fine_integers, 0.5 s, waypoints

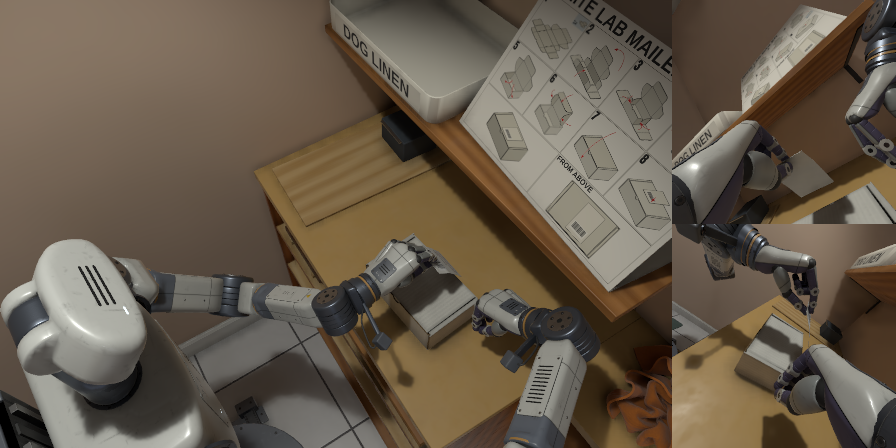R 623 -185 907, -9 18 -98, 9 98 17, 0, tips 15 41 124, 21 51 126, 4 49 125, -13 51 122, -27 53 109. L 610 -42 992, 81 -3 -58, -58 2 -81, 0, tips 15 -44 123, 16 -54 124, 7 -45 63, -10 -43 56, -22 -42 51. Base. Camera 189 -404 1894, 30 50 -81, 79 -60 -8
62305,-18470,90724,-1228,-30290,-2646,0,1462,4091,12401,2083,5111,12578,371,4930,12520,-1271,5088,12171,-2705,5289,10939,61046,-4208,99162,-16269,16838,-8684,0,1509,-4431,12280,1633,-5395,12440,663,-4487,6288,-1042,-4339,5558,-2201,-4213,5083,0,0,0

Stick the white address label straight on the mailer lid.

62304,-18269,90724,-1229,-30291,-2642,5,1504,4426,12306,2103,4727,12435,383,4807,12411,-1269,5170,12165,-2712,5282,10939,61355,-4403,95968,-16864,16250,-8755,0,1717,-5764,11756,2036,-3565,11578,659,-4485,6273,-1017,-4287,5570,-2133,-4122,5155,-1,3,1
